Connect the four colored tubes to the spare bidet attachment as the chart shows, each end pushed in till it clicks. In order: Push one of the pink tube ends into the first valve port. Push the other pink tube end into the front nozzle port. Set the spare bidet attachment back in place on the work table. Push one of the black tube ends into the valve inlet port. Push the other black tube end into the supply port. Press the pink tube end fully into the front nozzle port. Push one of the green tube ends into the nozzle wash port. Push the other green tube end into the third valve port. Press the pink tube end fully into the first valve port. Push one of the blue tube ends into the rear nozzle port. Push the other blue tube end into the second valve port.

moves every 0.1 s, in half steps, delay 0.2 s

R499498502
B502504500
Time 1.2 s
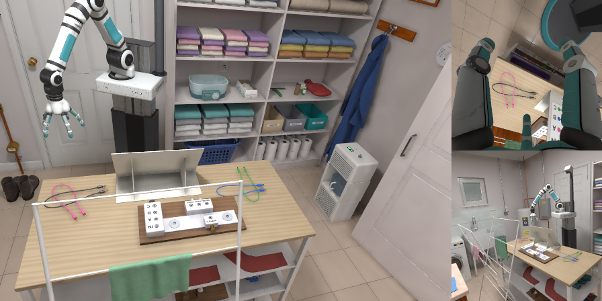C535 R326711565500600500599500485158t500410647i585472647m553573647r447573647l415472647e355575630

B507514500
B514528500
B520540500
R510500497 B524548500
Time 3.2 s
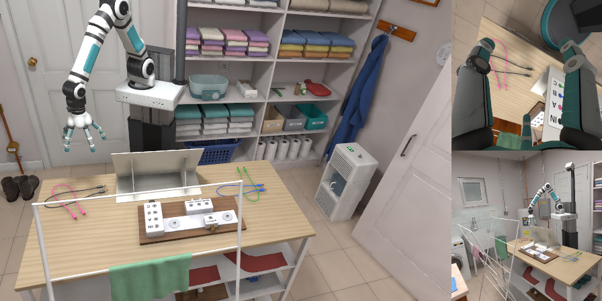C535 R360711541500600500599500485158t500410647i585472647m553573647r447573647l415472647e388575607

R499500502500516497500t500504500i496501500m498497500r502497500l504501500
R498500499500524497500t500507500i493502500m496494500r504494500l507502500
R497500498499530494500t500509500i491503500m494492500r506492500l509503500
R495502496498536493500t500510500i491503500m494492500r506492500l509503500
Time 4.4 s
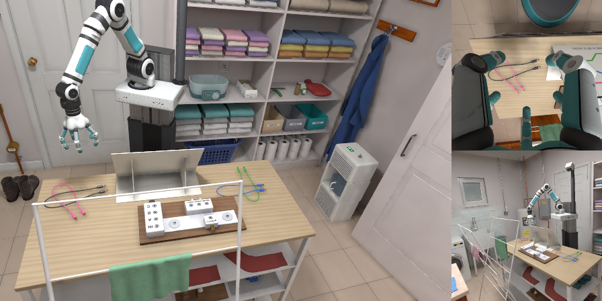C535 R359712538509600497577491437107t500434647i557482647m535548647r465548647l443481647e385577604

Rt500508500i489504500m493491500r507491500l511504500
Rt500508500i489504500m493491500r507491500l511504500
Rt500509500i489504500m493491500r507491500l511504500
R499498504t500510500i489503500m493490500r507490500l511503500
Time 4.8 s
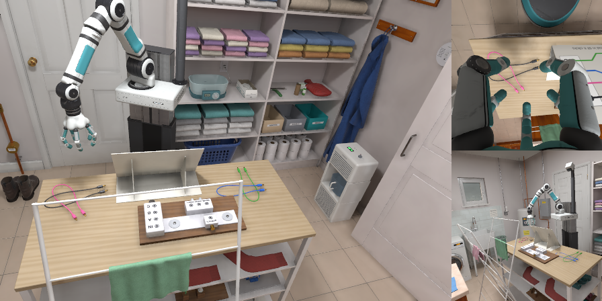C535 R359712538509600497577491437082t500445647i543486647m527537647r473537647l457486647e385577604

Rt500511500i489503500m493490500r507490500l511503500
Rt500511499i489503499m493490499r507490499l511503499
Rt500511499i489504499m493491499r507491499l511504499
Rt500511500i494502500m496495500r504495500l506502500
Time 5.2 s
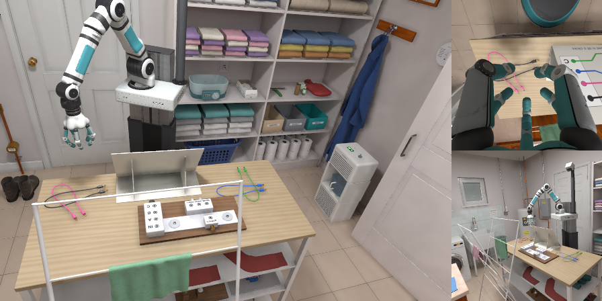C535 R359712538509600497577491437050t500460647i529490647m517524647r483524647l471490647e385577605

Rt500511500i495502500m497496500r503496500l505502500
Rt500511500i497501500l503501500
Rt500502500i496501499m498497499r502497499l504501499
Rt500507496i487504494m492489494r508489494l513504494
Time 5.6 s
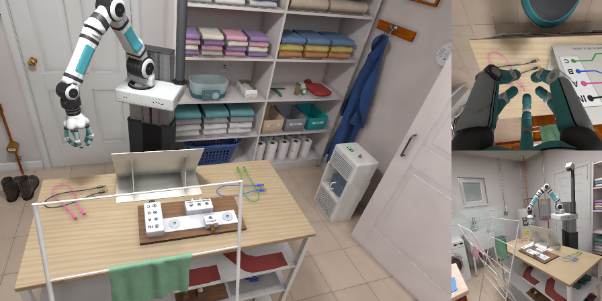C535 R359712538509600497577491437034t500472647i523492647m514519647r486519647l477492647e385577605

Rt500502500i499500500m500499500r500499500l501500500
R499498502500508497500t500501500i499500500m500499500r500499500l501500500
R497498500500520497500t500505498i494502497m496495497r504495497l506502497
R497500498500534493500t500500501i504499502m502503502r498503502l496499502
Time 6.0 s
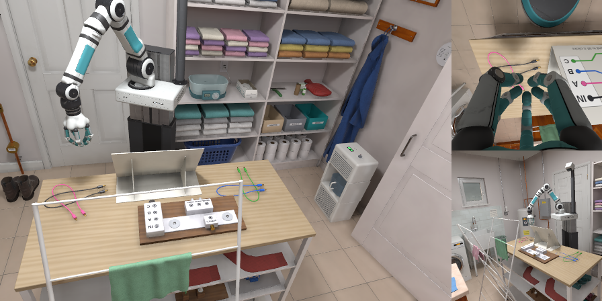C535 R359712538509600497576491436025t500476646i518494645m511515645r489515645l482494645e385577605

R498504493500544490500t500499501i503499501m502503501r498503501l497499501
R494506488501554488500t500502500i498501499m499498499r501498499l502501499
R492508484503558487500t500501501i503499501m502503501r498503501l496499501
R492510481503560487500l496499502
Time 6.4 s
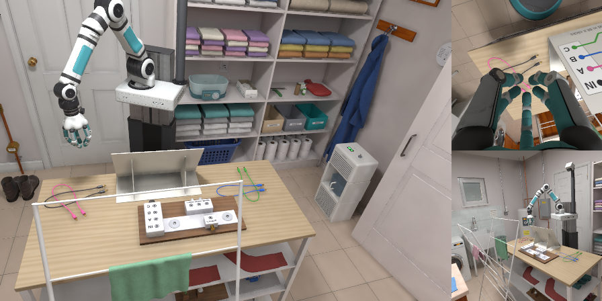C535 R358713536515599493547487413022t500478645i517494644m510514644r490514644l483494644e383578603

R491512478504560485500t500499501
R491512475504560485500
R491514473505558484500
R489516471505558484500
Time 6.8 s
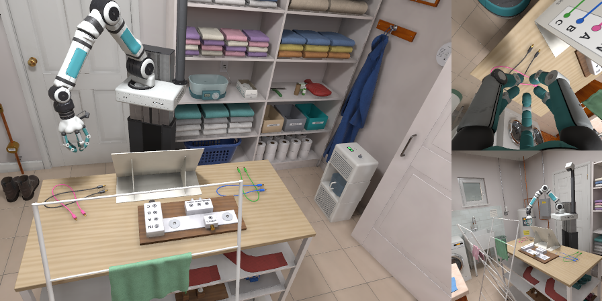C535 R357716530521597488503487401028t500477647i521493646m513518646r487518646l479493647e379582600

R489518471506558482500
R490520470506558482500
R490520467506558482500
R490522467507558480500
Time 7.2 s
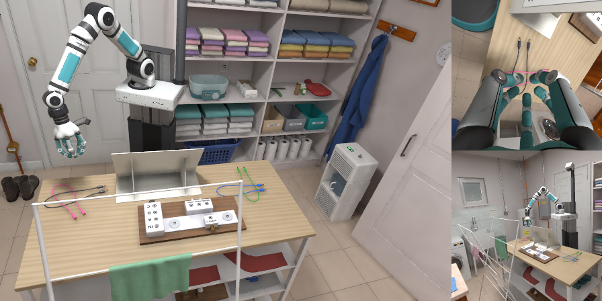C535 R355720524527595483465494407029t500477647i521493646m513518646r487518646l479493647e374587595

R490524467509558479500
R488526466509556479500
R488528466509556479500
R490528467510556477500
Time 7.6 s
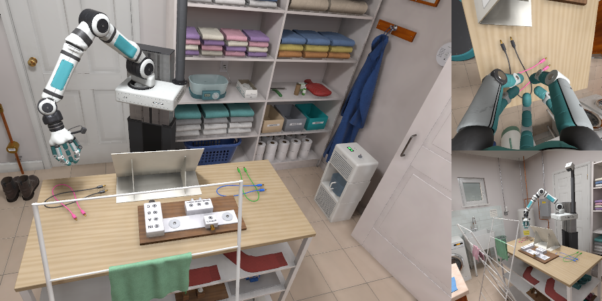C535 R353725516533592477429508430029t500477647i521493646m513518646r487518646l479493647e370593590

R492528468510556477500
R492530468513556477500
R492532468513554477500
R490534470511554476500
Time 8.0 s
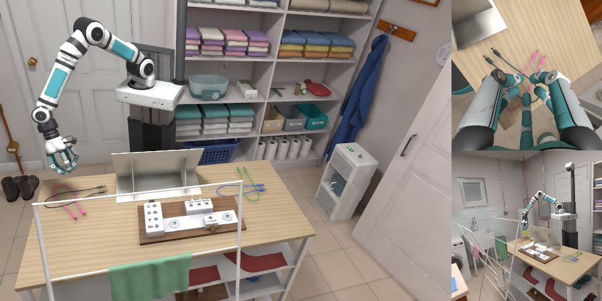C535 R351733507537588470409529471029t500477647i521493646m513518646r487518646l479493647e365601585

R492536471512554474500
R495536474514554473500
R497536475514552473500
R497538478515552471500
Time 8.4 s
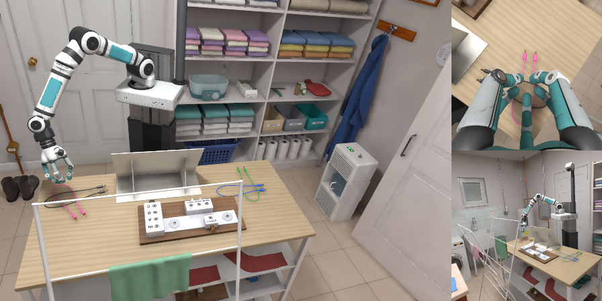C535 R349740501541584464411545506029t500477647i521493646m513518646r487518646l479493647e361610580

R499538482515550471500
R501536486512544474500
R503530490513538477500
R503522492511530483500
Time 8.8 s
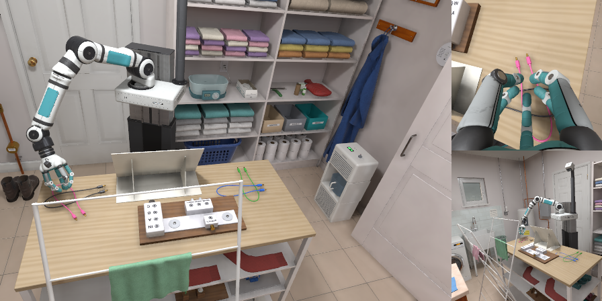C535 R349748497544580458431560541029t500477647i521493646m513518646r487518646l479493647e358619577

R502516497507522488500
R503508500503512492500
hold
hold
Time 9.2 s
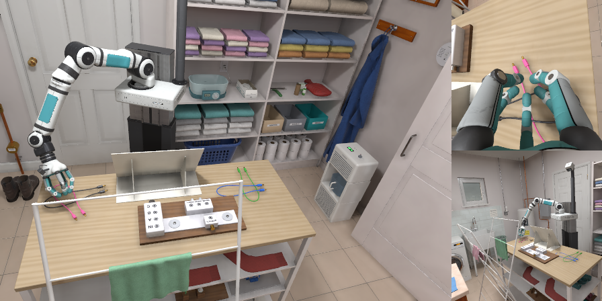C535 R349752495544578455446563555029t500477647i521493646m513518646r487518646l479493647e357623576

R502498501
R508506493
R518518483
R527530475
R530536470
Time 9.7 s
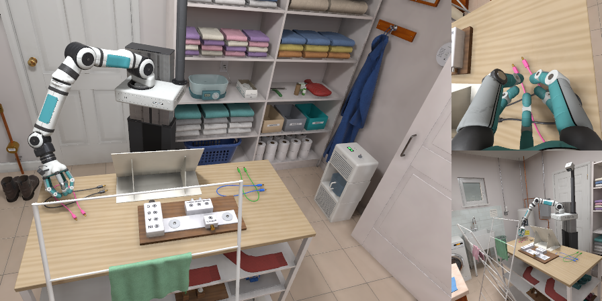C535 R350753494545578455446563555029t500477647i521493646m513518646r487518646l479493647e358625574

R532540469499500502500
R530540470
R525534477
R518528483
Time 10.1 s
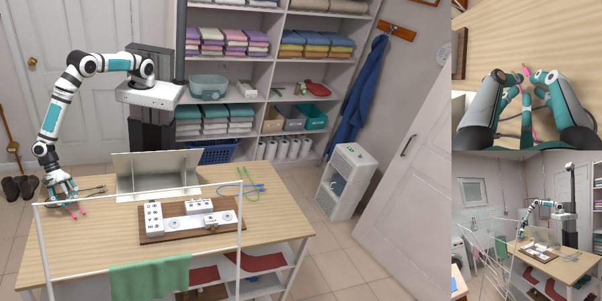C535 R358763486544578455445563555029t500477647i521493646m513518646r487518646l479493647e361634569

R513522490
R512518491
R509512495
R505506496t500502500i499500500m500499500r500499500l502501500
